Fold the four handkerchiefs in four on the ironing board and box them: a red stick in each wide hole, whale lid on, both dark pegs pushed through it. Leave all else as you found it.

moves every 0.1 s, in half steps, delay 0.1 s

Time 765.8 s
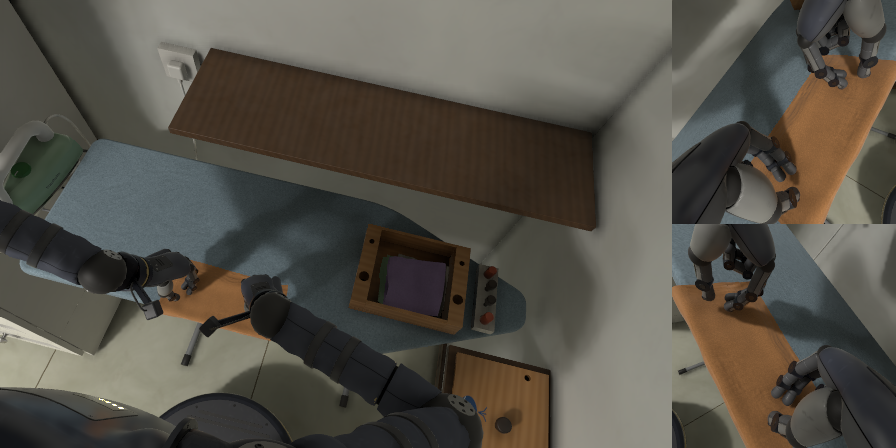C562 R475732321496599487470511595013t515533624i523561626m506561625r490540566l478539559e552670260 L436732330497599487432488427012t515467624i523440625m506440625r490460566l479461560e352642336

hold
hold
hold
R500502500
L500502500
L500504500
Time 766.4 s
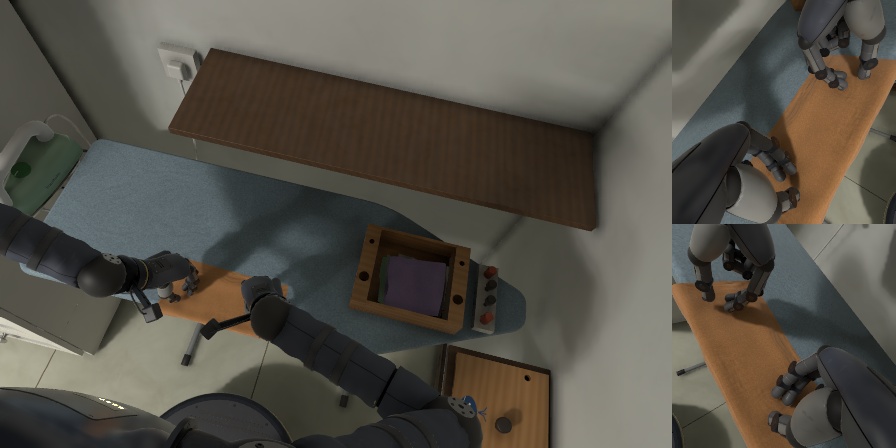C562 R475733321496599488470511595013t515533624i523561626m506561625r490540566l478539559e552670260 L436732330498599487433489427012t515467624i523440625m506440625r490460566l479461560e353642337

L499504498
R499502498
L500502500
R500502500 L500504500
R500502500
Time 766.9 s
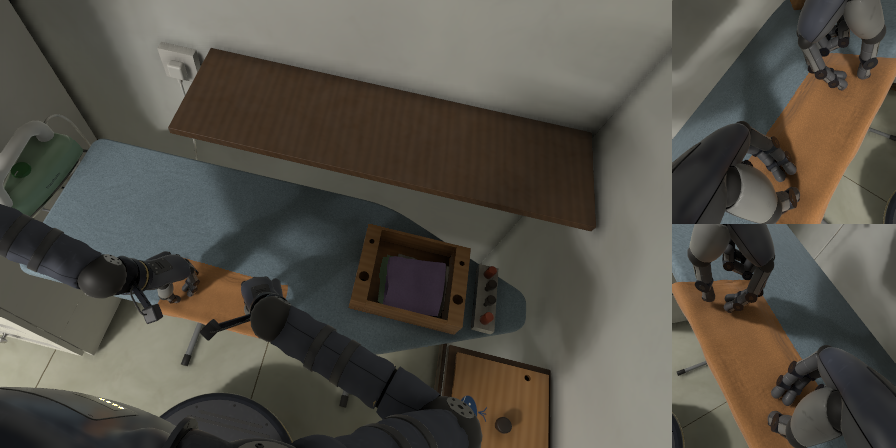C562 R475733321496599488470511595013t515533624i523561626m506561625r490540566l478539559e552670260 L436733330498599487433489427012t515467624i523440625m506440625r490460566l479461560e353642337

R499502496 L499500496
R498502494 L499500492
R499500492 L498500490
R499500492 L498500490
R500502494 L497502493
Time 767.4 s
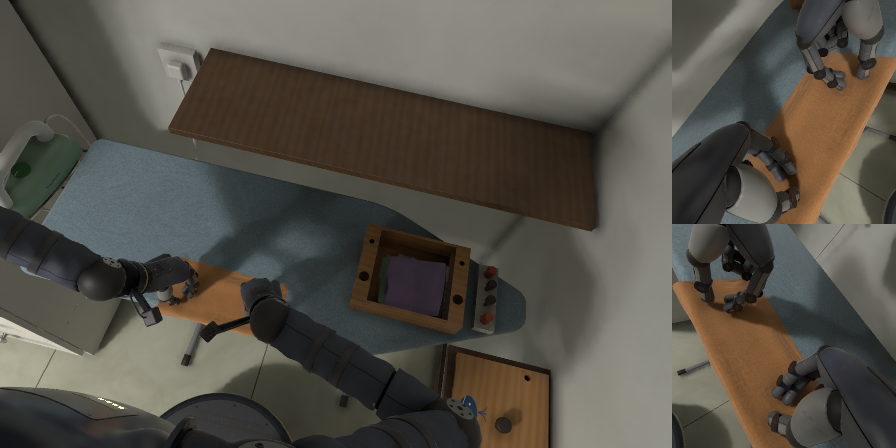C562 R475733319496599488470510595013t515533624i523561626m506561625r490540566l478539559e552670259 L436734328498599487433489427012t515467624i523440625m506440625r490460566l479461560e352643336

R500504494 L497502493
R499502496
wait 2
R499502498 L500500500
Rm501500500
R499504498 L500502500
